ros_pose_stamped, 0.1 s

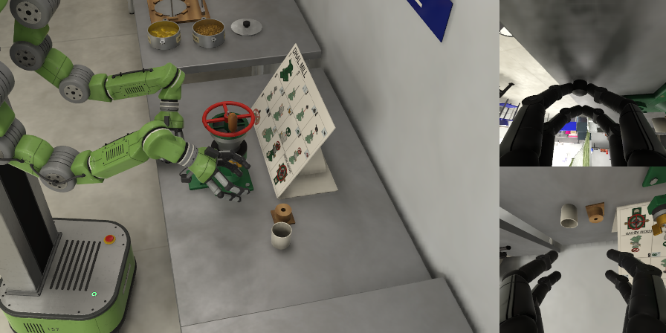R 696 -224 201, 82 3 -57, -3 100 0, 73, tips 19 -44 147, 18 44 147, -18 45 147, -18 -44 147. L 448 27 26, 0 -63 -78, 100 1 0, 15, tips 19 11 146, 18 -20 147, -18 -6 143, -18 5 143. Base. Camera 761 -1245 1290, -3 70 -71, 100 5 1
right_pose: {position: {x: 0.6961, y: -0.2238, z: 0.2015}, orientation: {x: -0.015, y: 0.885, z: 0.007, w: 0.466}}
right_gripper: {position: 0.0727}
right_thumb: {thumb_x: 0.0188, thumb_y: -0.0443, thumb_z: 0.1465}
right_index: {index_x: 0.0184, index_y: 0.0443, index_z: 0.1467}
right_middle: {middle_x: -0.0184, middle_y: 0.0445, middle_z: 0.1470}
right_ring: {ring_x: -0.0184, ring_y: -0.0441, ring_z: 0.1467}
left_pose: {position: {x: 0.4483, y: 0.0274, z: 0.0258}, orientation: {x: 0.664, y: 0.669, z: -0.236, w: 0.235}}
left_gripper: {position: 0.0150}
left_thumb: {thumb_x: 0.0186, thumb_y: 0.0109, thumb_z: 0.1456}
left_index: {index_x: 0.0184, index_y: -0.0201, index_z: 0.1465}
left_middle: {middle_x: -0.0184, middle_y: -0.0064, middle_z: 0.1430}
left_ring: {ring_x: -0.0184, ring_y: 0.0048, ring_z: 0.1431}
base: {forward: 0.0000, left: 0.0000, turn_left: 0.000}

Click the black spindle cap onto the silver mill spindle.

right_pose: {position: {x: 0.7170, y: -0.2469, z: 0.1516}, orientation: {x: -0.057, y: 0.880, z: 0.030, w: 0.470}}
right_gripper: {position: 0.0729}
right_thumb: {thumb_x: 0.0188, thumb_y: -0.0445, thumb_z: 0.1465}
right_index: {index_x: 0.0184, index_y: 0.0446, index_z: 0.1467}
right_middle: {middle_x: -0.0184, middle_y: 0.0448, middle_z: 0.1470}
right_ring: {ring_x: -0.0184, ring_y: -0.0448, ring_z: 0.1465}
left_pose: {position: {x: 0.4487, y: 0.0278, z: 0.0241}, orientation: {x: 0.665, y: 0.669, z: -0.235, w: 0.236}}
left_gripper: {position: 0.0005}
left_thumb: {thumb_x: 0.0186, thumb_y: -0.0031, thumb_z: 0.1396}
left_index: {index_x: 0.0184, index_y: 0.0058, index_z: 0.1365}
left_middle: {middle_x: -0.0184, middle_y: 0.0076, middle_z: 0.1370}
left_ring: {ring_x: -0.0184, ring_y: -0.0092, ring_z: 0.1361}
base: {forward: 0.0001, left: -0.0002, turn_left: 0.000}
